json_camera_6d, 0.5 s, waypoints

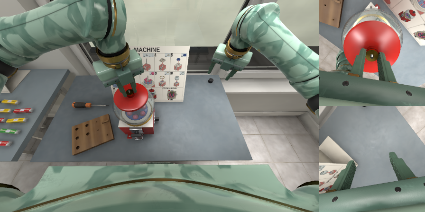R 264 -143 472, 9 34 94, 87 44 -24, 69. L -103 -52 361, -1 49 87, 86 -44 26, 25. Base. Head 0 60. Camera 556, 0 -50 -86
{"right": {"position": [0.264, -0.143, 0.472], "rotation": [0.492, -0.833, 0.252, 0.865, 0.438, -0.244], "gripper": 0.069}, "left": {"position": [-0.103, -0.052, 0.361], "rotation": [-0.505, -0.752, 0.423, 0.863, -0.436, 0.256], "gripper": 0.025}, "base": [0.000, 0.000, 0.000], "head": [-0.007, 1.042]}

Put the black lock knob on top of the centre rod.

{"right": {"position": [0.264, -0.143, 0.472], "rotation": [0.493, -0.833, 0.251, 0.865, 0.439, -0.242], "gripper": 0.069}, "left": {"position": [-0.103, -0.054, 0.357], "rotation": [-0.500, -0.752, 0.430, 0.866, -0.424, 0.266], "gripper": 0.036}, "base": [0.000, 0.000, 0.000], "head": [-0.007, 1.042]}
